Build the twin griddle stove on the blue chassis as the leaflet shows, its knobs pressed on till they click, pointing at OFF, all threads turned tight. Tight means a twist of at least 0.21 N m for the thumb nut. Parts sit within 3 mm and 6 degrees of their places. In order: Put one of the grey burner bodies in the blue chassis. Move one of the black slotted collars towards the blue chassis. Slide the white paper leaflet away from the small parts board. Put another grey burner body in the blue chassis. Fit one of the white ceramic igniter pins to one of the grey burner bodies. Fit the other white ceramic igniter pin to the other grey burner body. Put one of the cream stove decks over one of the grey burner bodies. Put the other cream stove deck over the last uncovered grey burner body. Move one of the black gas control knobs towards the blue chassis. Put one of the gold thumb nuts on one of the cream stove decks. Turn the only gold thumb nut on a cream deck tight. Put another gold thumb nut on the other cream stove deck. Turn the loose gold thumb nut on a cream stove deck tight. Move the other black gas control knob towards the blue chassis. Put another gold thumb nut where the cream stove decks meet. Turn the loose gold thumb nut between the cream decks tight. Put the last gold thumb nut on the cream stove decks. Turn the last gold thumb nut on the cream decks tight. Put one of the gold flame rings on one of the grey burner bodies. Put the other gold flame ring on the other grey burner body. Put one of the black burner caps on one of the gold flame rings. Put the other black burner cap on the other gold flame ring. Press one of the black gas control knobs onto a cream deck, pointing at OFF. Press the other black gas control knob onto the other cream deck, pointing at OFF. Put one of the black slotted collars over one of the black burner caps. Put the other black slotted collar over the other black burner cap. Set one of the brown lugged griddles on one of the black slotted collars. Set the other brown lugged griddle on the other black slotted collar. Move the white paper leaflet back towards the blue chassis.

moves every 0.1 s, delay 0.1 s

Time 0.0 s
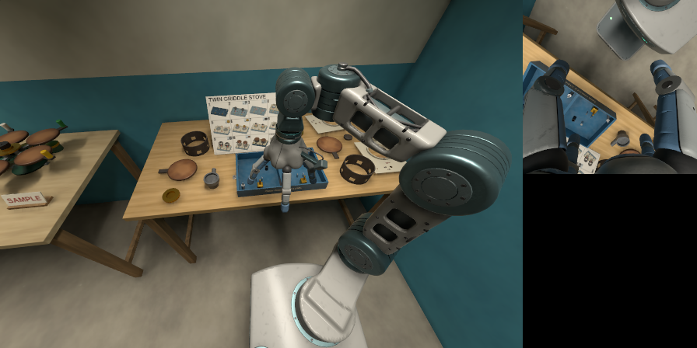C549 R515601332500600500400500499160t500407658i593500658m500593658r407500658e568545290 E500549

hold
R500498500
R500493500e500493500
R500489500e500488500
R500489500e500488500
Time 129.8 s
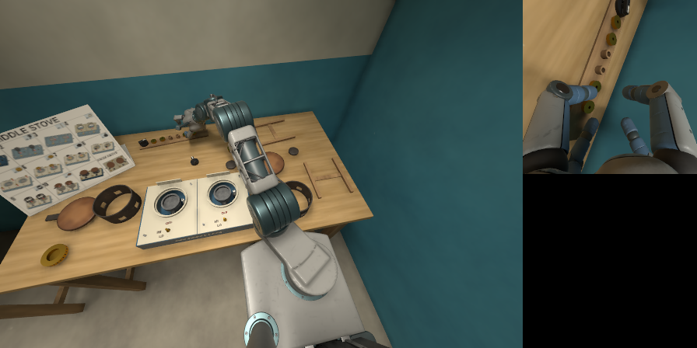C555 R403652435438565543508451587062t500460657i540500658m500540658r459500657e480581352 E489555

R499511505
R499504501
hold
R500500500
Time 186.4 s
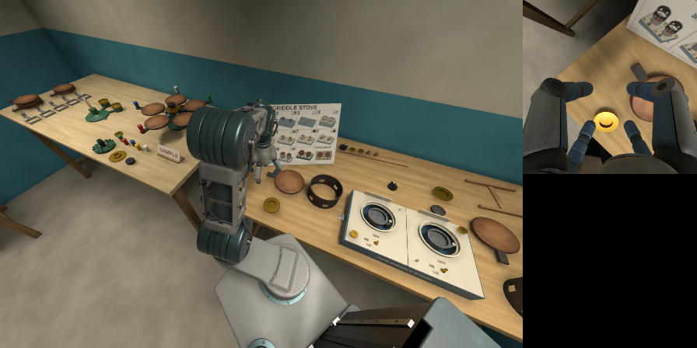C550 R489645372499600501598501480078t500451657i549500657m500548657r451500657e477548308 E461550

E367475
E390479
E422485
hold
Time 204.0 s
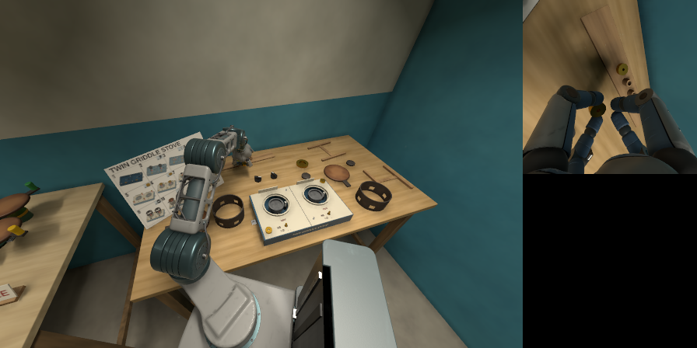C542 R480654447502587549573466559024t500473657i515500653m500516652r469500658e464572348 E423542

R552488455499483501500
R553488455499483501500
R553488455500484501500
R552489455500486500500t500507498m500500501r516501494
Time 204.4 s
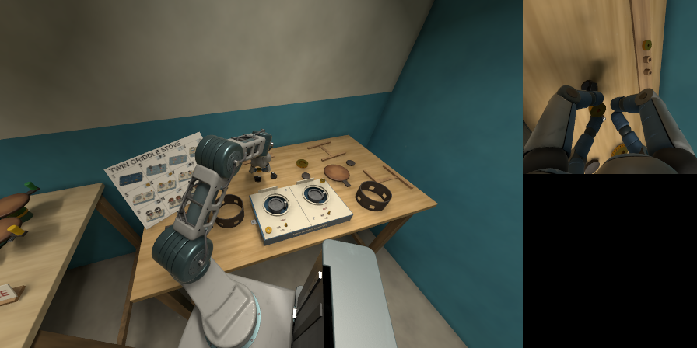C542 R498650431492587548560466573024t500473657i515500653m500516652r469500658e475567340 E423542

R552491454500488500500
R550496457501490501500
R545503461501492501500r515501494
R535511471500495501500t500508497r515501494
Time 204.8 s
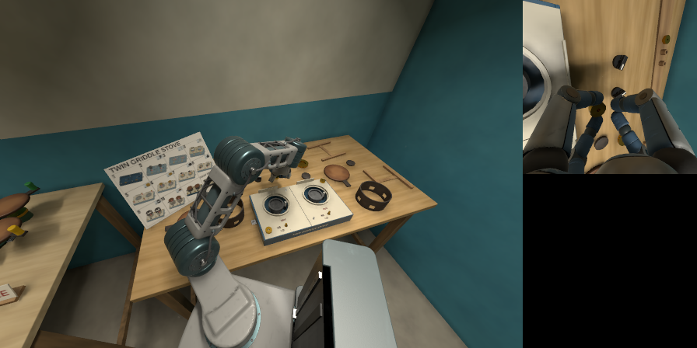C542 R521647410483587547545465582025t500473657i515500653m500516653r470500658e492565332 E423542

R520518483499497500500r515501494
R508517493r515502494
R502509497500500500500r515502494
Rr515502494
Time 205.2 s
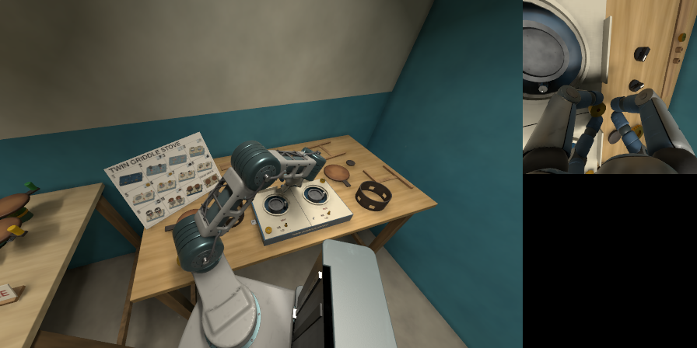C543 R529652404481587546542465584024t500473657i515500653m500516653r470500658e496567331 E423542

R500500500r515502494
Rr515502494
R500500500r515502494
Rr515502494
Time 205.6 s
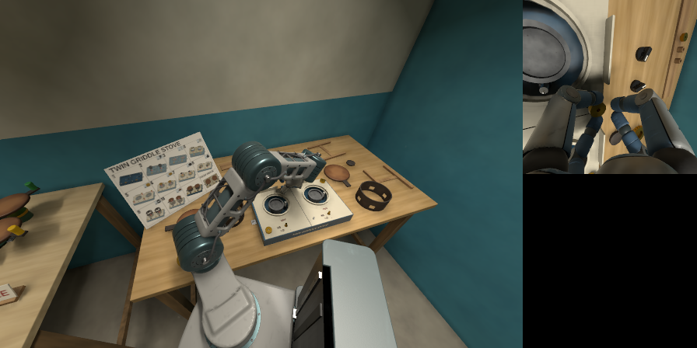C543 R529653404481587546542465584024t500473657i515500653m500516653r470500658e497567331 E423542

R501500499r515502494
Rr515502494
Rr515502494
Rr515502494
Rr515502494
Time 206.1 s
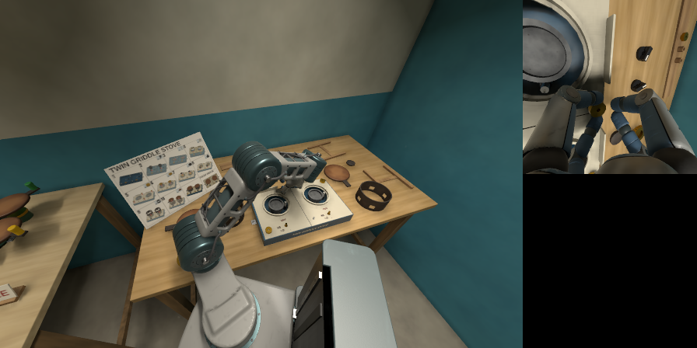C542 R529653404481587546542465584024t500473657i515500653m500516653r470500658e497567331 E423542

Rr515502494
Rr515502494
R500500498501500500500r515502494
R499501497503501499500r515502494
R499503498r515502494
R499504499r515502494
R500505500r515503494
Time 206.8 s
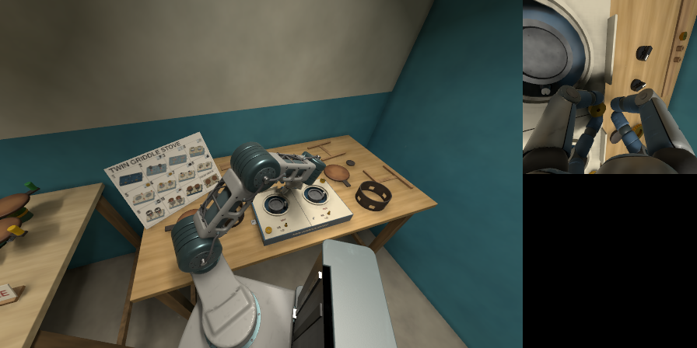C542 R529654403482585549542462582024t500473657i515500653m500516653r470500658e496567330 E423542

R500505500r515503494
R500505500r515503494e502506501
R500505500r515503494
Rr515503494
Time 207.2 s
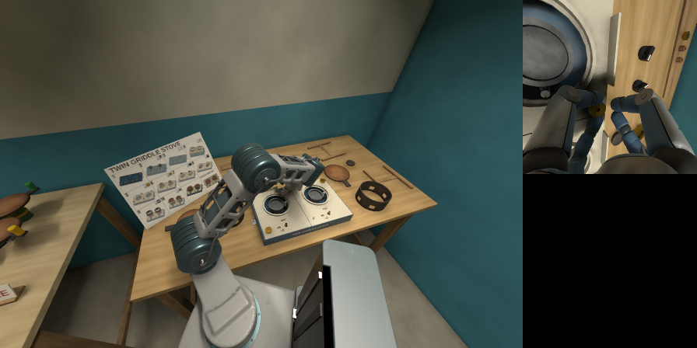C543 R529657403481586548542462582025t500473657i515500653m500516653r470500658e496569330 E423542

R500502500r515503494
Rr515503494
Rr515503494
Rr515503494
Rt500504499r508501498
R500501500t500501500r499500500
Rt500498500i502500500m500502500r498500500
Rt500496499i505500500m500505500r496500499
Rt500489499i515500502m500515502r490500499
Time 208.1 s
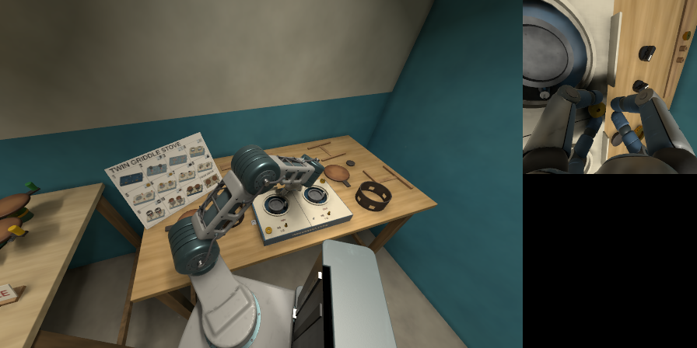C542 R529657403482586549542462582027t500471658i516500653m500517653r468500658e496569330 E423542

Rt500488500i518500504m500517503r489500500
Rt500493500i516500504m500515503r494500500
Ri510500502m500509502r498500500
Ri506500501m500505501r501500500
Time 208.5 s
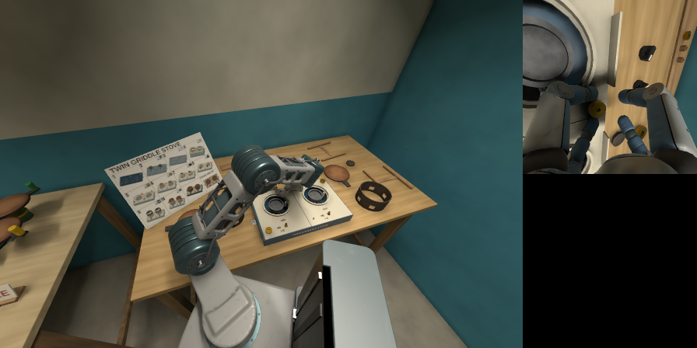C542 R529657403482586549542462582054t500462657i534500656m500535656r460500657e496569330 E423542

Rt500499501m500503501
Ri502500501r502500501
hold
Rt500498501m500501500r501500500
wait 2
R500500500t500489501i508500500m500508500r492500500
Rt500487500
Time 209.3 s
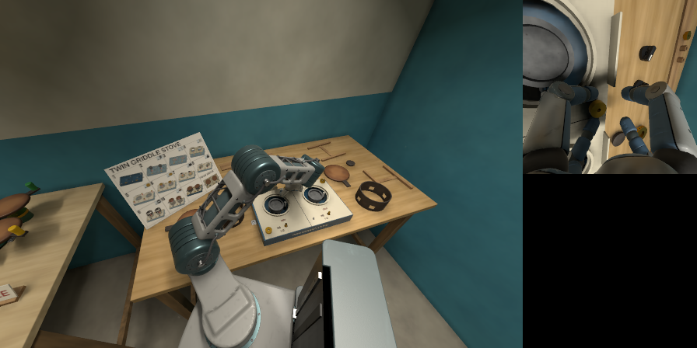C542 R529657403482586548543462582059t500461657i539500658m500539657r460500657e496569330 E423542

R500500500t500487500
R499500499t500488500m500503500
R499497498t500488501
R499494498
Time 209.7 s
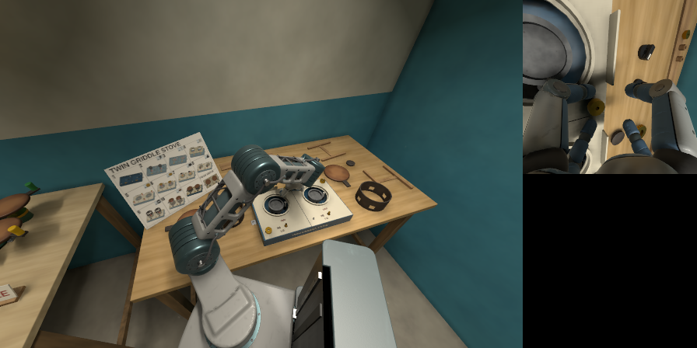C543 R529656403482585549543462582071t500456656i546500658m500545657r454500658e496569330 E423542

R499489498
R498486499t500492501
R499489499
R500495500t500505500
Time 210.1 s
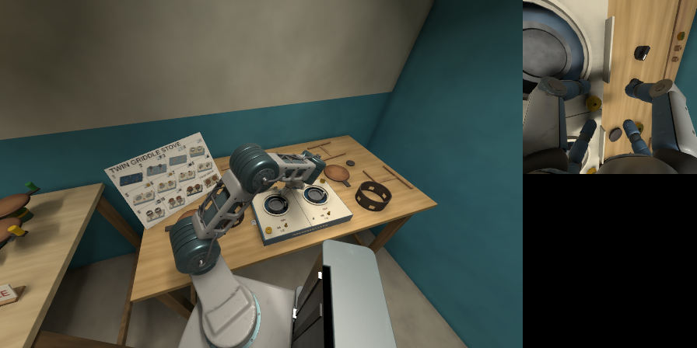C542 R529651403482586548542462582081t500446658i546500658m500546657r454500658e495567330 E423542

Rt500508500
hold
hold
hold
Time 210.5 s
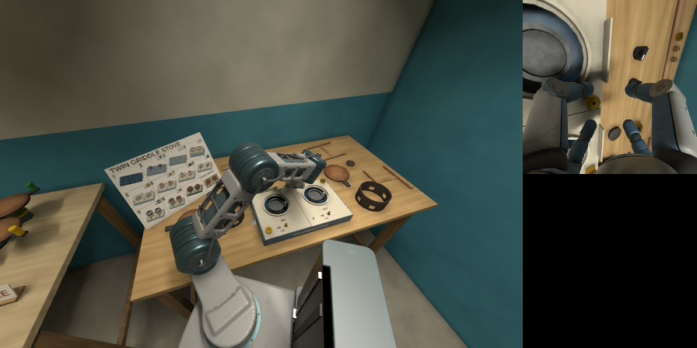C542 R529651403482586548542462582074t500453658i546500658m500546657r454500658e495567329 E423542

hold
R500500501
hold
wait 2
R499486501500491494500t500495500i506500500m500506500r494500500
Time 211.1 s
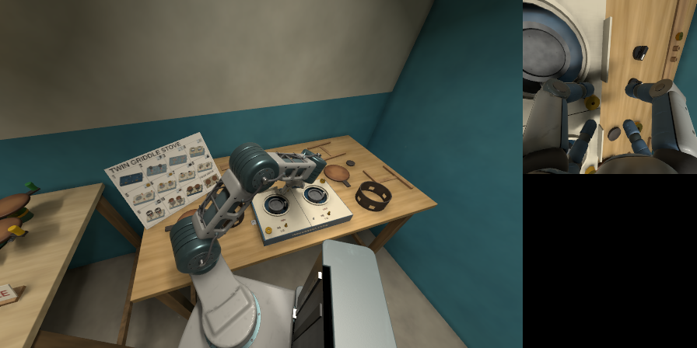C543 R529651403482586548542462582073t500453658i546500658m500546657r454500658e495567329 E423542

R499472502499480488500t500483500i518500500m500518500r483500500
R499468502498472484500t500483500i518500500m500518500r483500500
R499472503497468482500
R499477505497466482500
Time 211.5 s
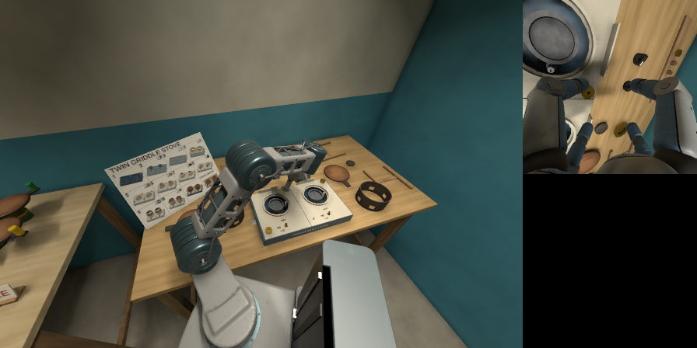C542 R529641404484589542509459591104t500438658i561500658m500561658r439500658e493564331 E423542

R498481507497465482500
R498490509496465484500
R497498510495464485500
R498507509495464486500e501520517
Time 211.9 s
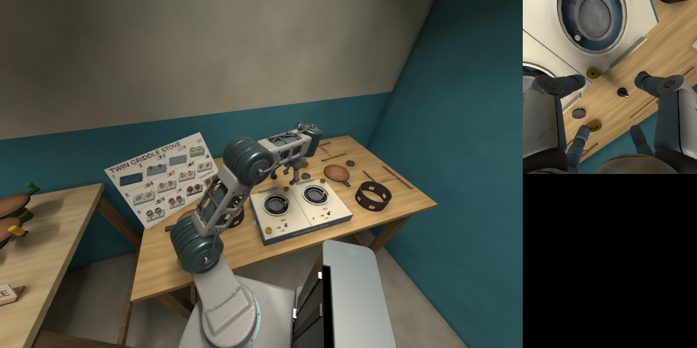C542 R528634406488595530454468583110t500436658i564500658m500564657r436500658e492566336 E423542

R498513506495463487500
R499516503495463489500
R499517503495463490500
R499519503494463491500
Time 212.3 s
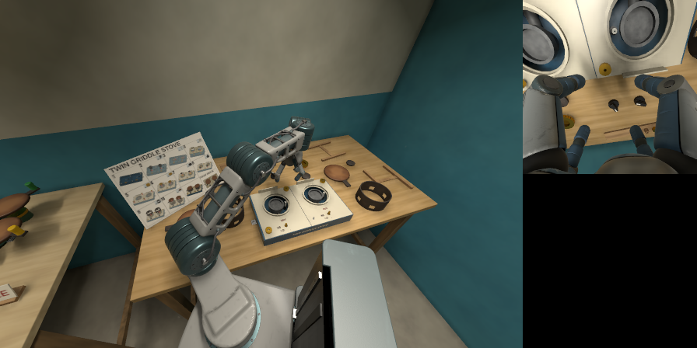C542 R528639408493598518413485547110t500436658i564500658m500564657r436500658e492576342 E423542

R499520502494462491500
R500524502493462492500
R500529501493464494500
R499532501494471496500
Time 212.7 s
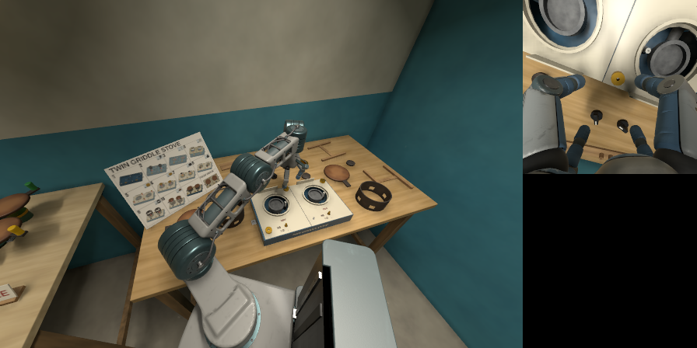C542 R528649409498600505400498495110t500436658i564500658m500564657r436500658e493593348 E423542

R497531502496480498500
R489520510498489499500
R481507519
R481500523
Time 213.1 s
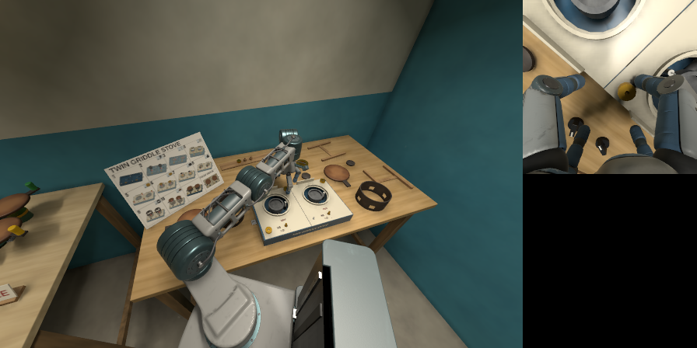C542 R526659410500600500404500470110t500435658i565500658m500564657r436500658e493603351 E423542

R488499523i492500500
R503499521i485500501
R516499516i480500502
R528499505i482500501
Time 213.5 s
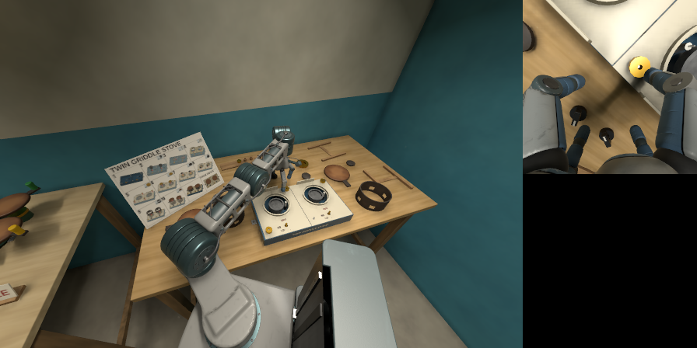C542 R521659419500600499404500472110t500435658i570500657m500564657r436500658e494603359 E423542

R532500494i490500500
R521499485
R510499481i503500500
R495499483i506500500
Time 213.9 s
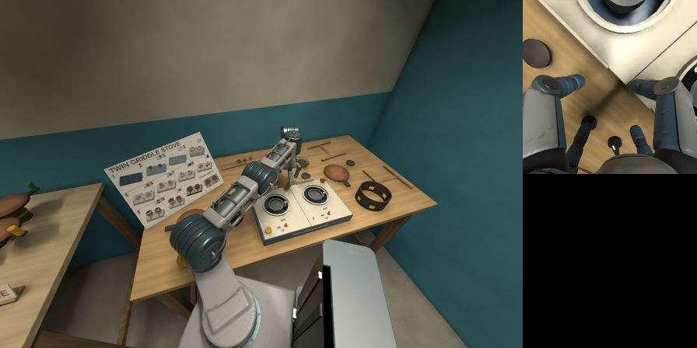C543 R531659416500600500405500470110t500435658i553500657m500564657r436500658e498603356 E423542

R485500488i509500500
R475500497i510500500
R469500507i505500500
R476500516
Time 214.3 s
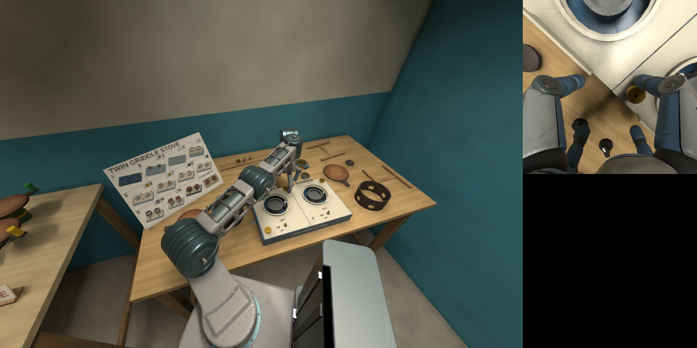C542 R525659413500600500405500469110t500435658i572500657m500564657r436500658e493603354 E423542

R487500521i490500501
R503499520i485500502
R517499516i482500502
R528500504i486500501
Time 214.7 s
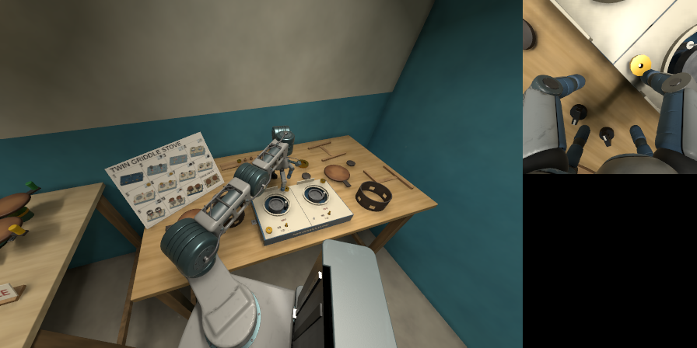C542 R521659419500600499404500471110t500435658i568500657m500564657r436500658e494603359 E423542

R530500493
R520499485
R510499482i505500500
R495500484i508500500
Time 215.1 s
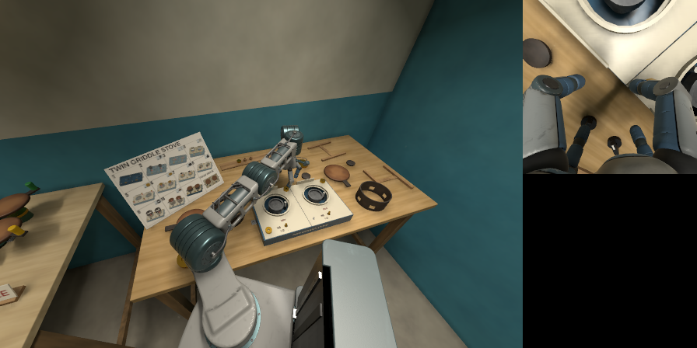C543 R530659417500600500405500470110t500435658i554500658m500564657r436500658e498603357 E423542

R486500487i510500500
R486501492i509500500
R490500498i504500500
R496500501
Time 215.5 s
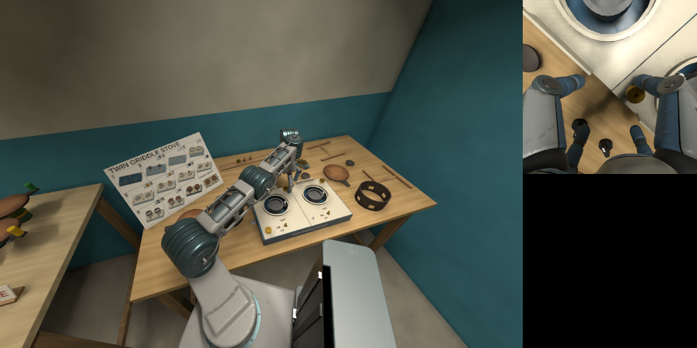C542 R528659412500600500405500469110t500435658i566500658m500564657r436500658e495603353 E423542

Ri498500500
Ri497500500
R494499503i495500500
R485500507
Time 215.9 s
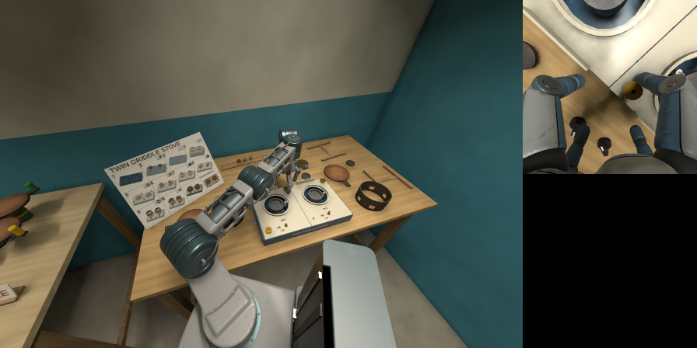C542 R527659412500600500405500470110t500435658i569500657m500564657r436500658e495603353 E423542

R480500513i493500500
R483500519i489500500
R496500521i485500501
R510499519i481500501
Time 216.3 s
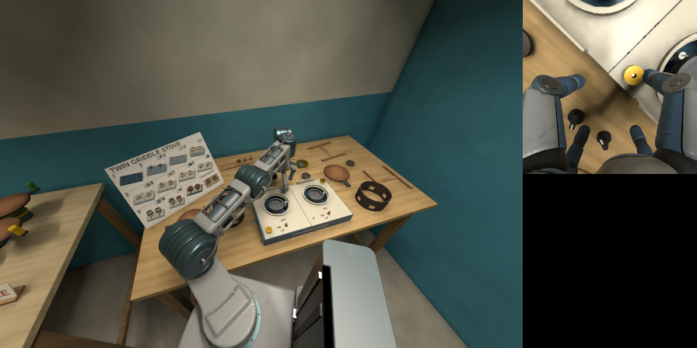C542 R521660416500600499404500471110t500435658i576500656m500564657r436500658e492603357 E423542

R522499510i483500500
R529499499
R523499490i502500500
R514500483i506500501
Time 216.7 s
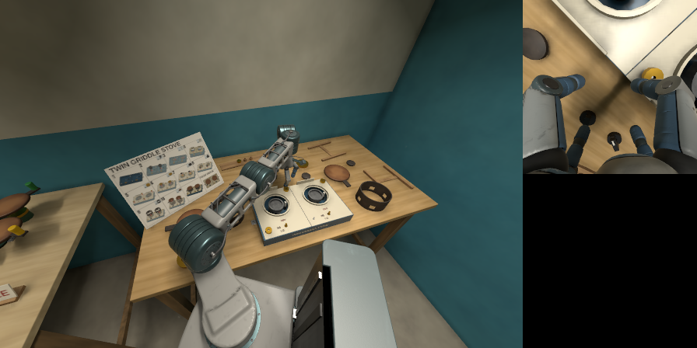C543 R529659419500600500404500470110t500435658i555500657m500564657r436500658e498603358 E423542

R502501482i509500501
R489500485i509500501
R480500493i508500500
R473500502i504500500
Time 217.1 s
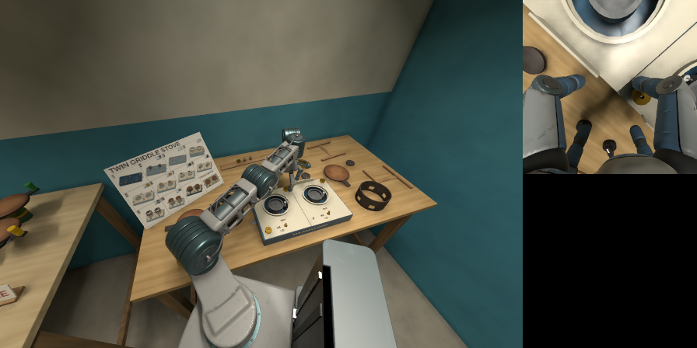C543 R530659413500600500405500470110t500435658i563500658m500564657r436500658e497603354 E423542

R475500511
R482500519i493500501
R495500521i488500501
R509499519i483500502
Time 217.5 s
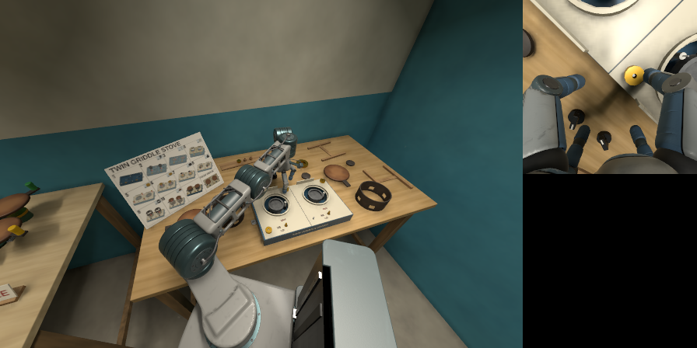C542 R521660416500600499404500471110t500435658i579500656m500564657r436500658e492603357 E423542

R522499512i479500501
R532500500i484500500
R528500489
R516499482i501500500
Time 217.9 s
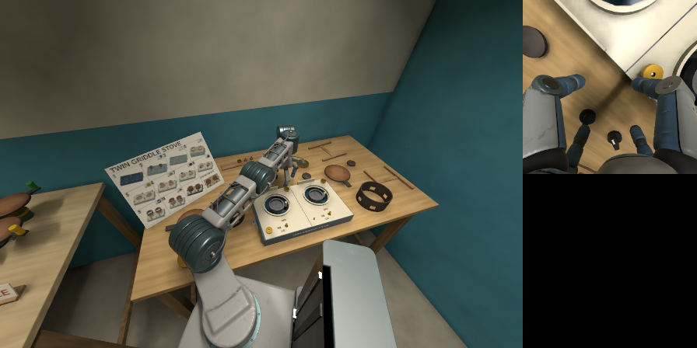C543 R528660419500600500404500471110t500435658i555500657m500564657r436500658e498603358 E423542

R502499482i504500501
R489501486i506500501
R479500493i508500500
R471500502i506500500
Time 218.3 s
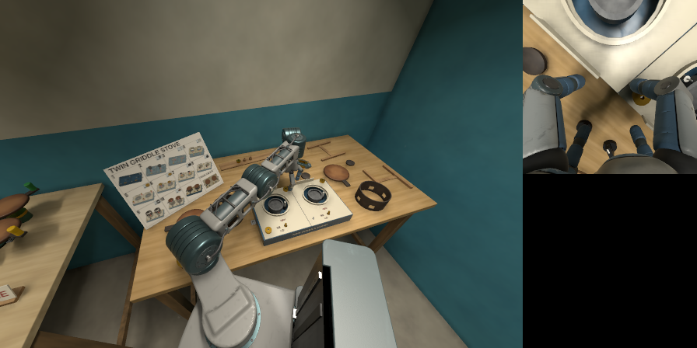C543 R530659413500600500405500470110t500435658i559500658m500564657r436500658e497603354 E423542

R473500513
R482500520
R495500522i487500501
R509500519i482500501
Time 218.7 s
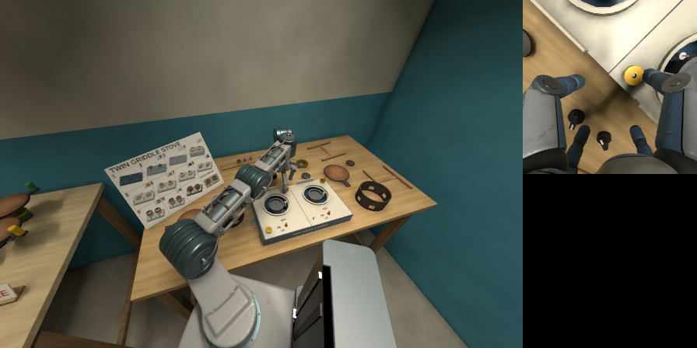C542 R521660416500600499404500471110t500435658i578500656m500564657r436500658e492603357 E423542

R523500511i480500501
R531500499i487500500
R525499489
R515499483i501500500
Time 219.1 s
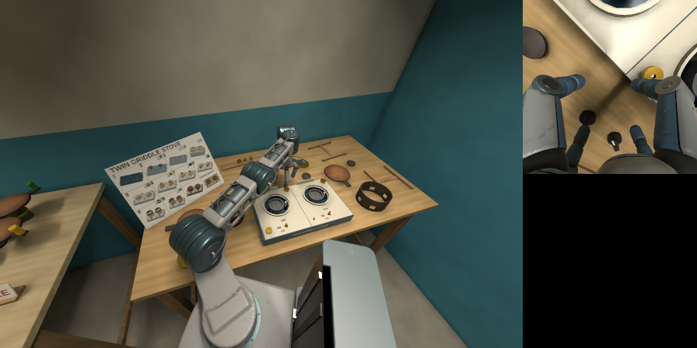C543 R527660419500600499404500471110t500435658i556500657m500564657r436500658e497603359 E423542

R503500482i505500501
R490501485i509500501
R479500493i510500501
R470500503i508500500e479500498
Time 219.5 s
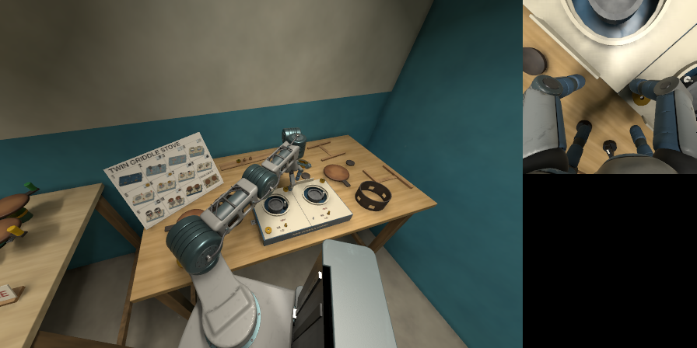C543 R530660413500600500405500470110t500435658i558500658m500564657r436500658e497603354 E423542

R472500513e480500504
R481500520e489501511
R495499521i488500501
R510499519i483500501
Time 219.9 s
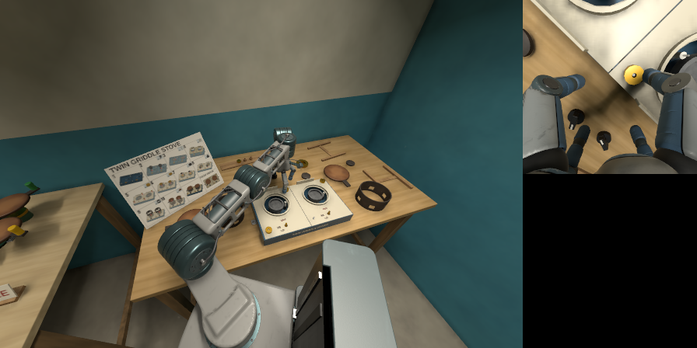C542 R521660416500600500405500470110t500435658i578500656m500564657r436500658e491604355 E423542

R517496516i482500501
R514489515i488500500
R503487513i498500500
Ri503500500
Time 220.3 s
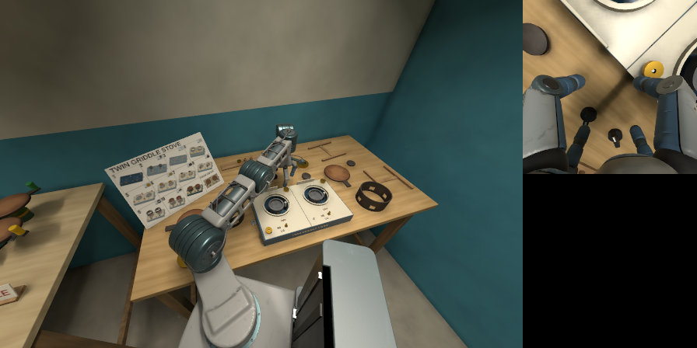C543 R524657423500600500404500471110t500435658i559500657m500564657r436500658e495600361 E423542

R498499502i505500500
Ri504500500
hold
hold
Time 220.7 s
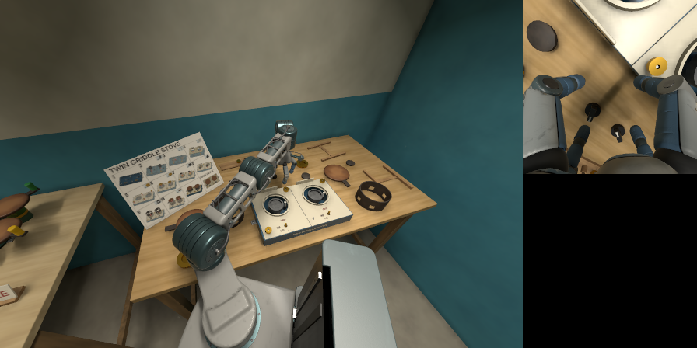C542 R524656424500600500405500470110t500435658i563500657m500564657r436500658e495600362 E423542

R500499500i501500500
R501497494t500511500i488500500m500488500r512500500
R505493483500501500500
R509489469500502500500t500511500i488500500m500488500r512500500
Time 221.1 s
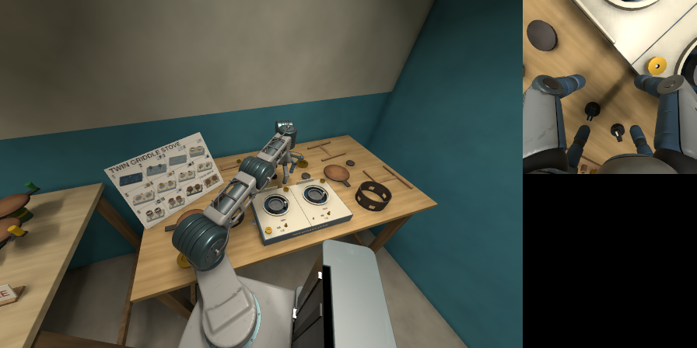C543 R524656422500600500405500470099t500441658i559500658m500559658r441500658e495599359 E423542

R511486459500502500500t500512500i488500500m500488500r512500500
R511491456499503500500t500512500i488500500m500488500r512500500
R510503461499503500500t500513500i488500500m500488500r512500500
R508515472499502500500t500513500i488500500m500488500r513500500
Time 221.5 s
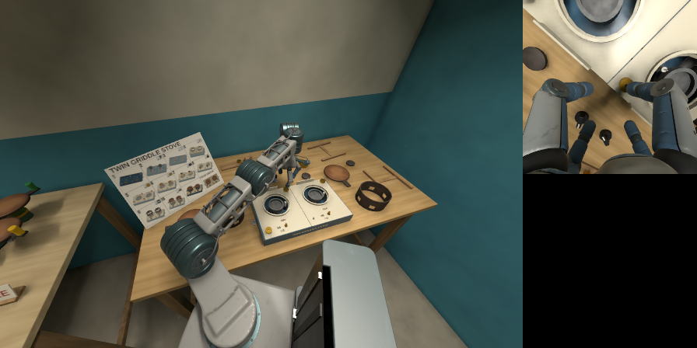C542 R529651406500600500403500474070t500456658i545500658m500545658r455500658e494596347 E423542

R504523485t500513500i488500500m500488500r513500500
R501521494t500513500i488500500m500488500r513500500
R500512499t500514500i487500500m500488500r513500500
Rt500513500i487500500m500488500r513500500
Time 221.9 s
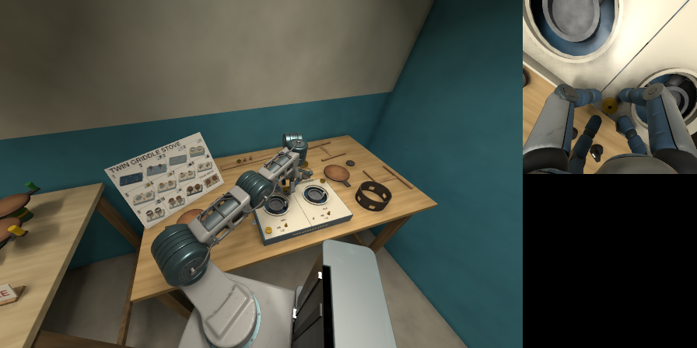C543 R530659400500600500403500475040t500472658i531500658m500531658r470500658e494604344 E423542

Rt500507500i488500500m500487500r511500500
Rt500501499i494500500m500494500r506500500
Rt500507497i495500498m500495498r507500497
Rt500514493i484500491m500485491r517500490
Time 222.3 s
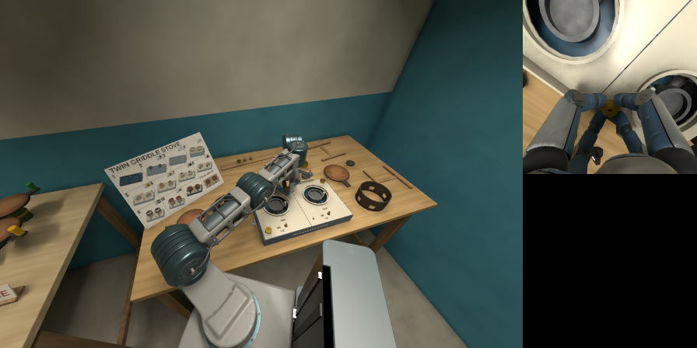C542 R530659400500600500403500475025t500478659i522500659m500522659r478500659e494604345 E423542

Rt500520490i475500485m500476486r526500484
Rt500521490i473500484m500474485r528500484
R499499500500504500500t500522488i471500482m500472483r530500482
R499499500500520500500
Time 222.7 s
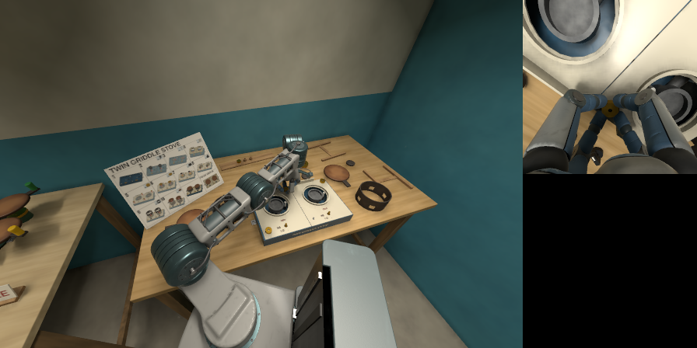C543 R530660400500600500403500475022t500481658i520500657m500521657r480500658e494604345 E423542

R499499500500537500500m500472483
R499499500500546500500
R499499500500548500500
R499499500500548499500
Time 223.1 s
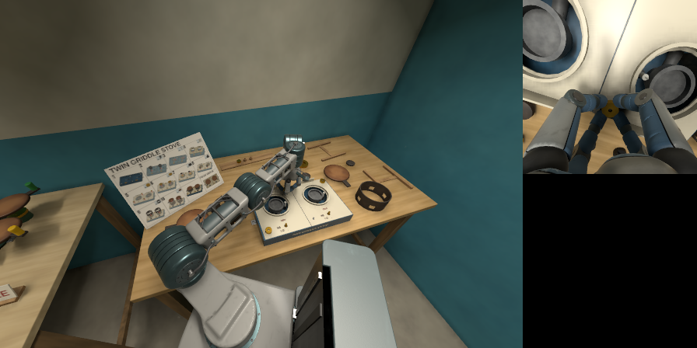C542 R531660400500600499404500527021t500481658i520500657m500521657r480500658e491603344 E423542

R499499501500548499500
R499499501500549500500
R499499501500549500500
R499498501500549500500
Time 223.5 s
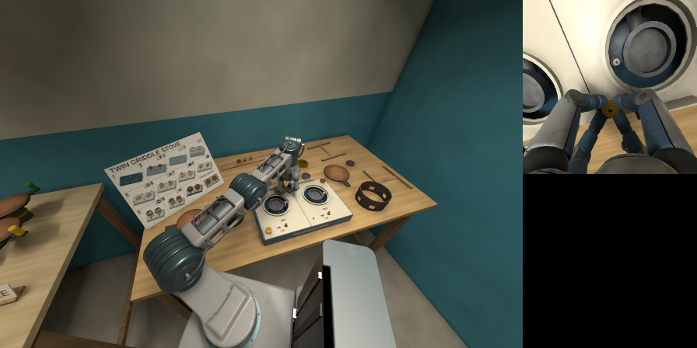C542 R531660400499600500443500582021t500481657i520500657m500521657r480500657e488603344 E423542

R499498501500546499500e495499501
R499499501500530499500
hold
R500499501500503500500
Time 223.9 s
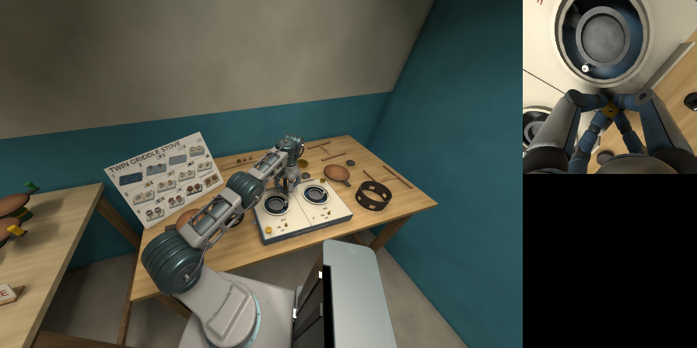C542 R530659400500600500489500599021t500481657i520500657m500521657r480500657e487602344 E423542

hold
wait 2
R500498501500501500500t500511495i484500492m500485492r516500492
R500498500t500499500i499500500m500499500r499500500
R500498500500501500500t500498500i502500500m500502500r498500500
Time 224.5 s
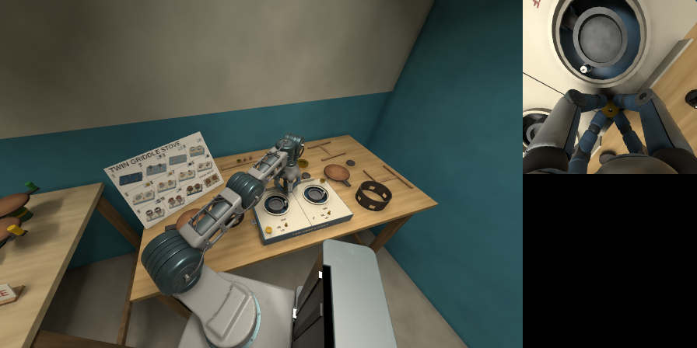C542 R531659400499600499490501599022t500481658i521500658m500522657r480500658e487602344 E423542

R499496500t500496500i504500500m500504500r496500500
R499487501t500489499i510500499m500510499r491500499
R496478504501501500500t500478499i519500499m500520499r480500499
R486477516502504500500t500483500i516500500m500515500r484500500
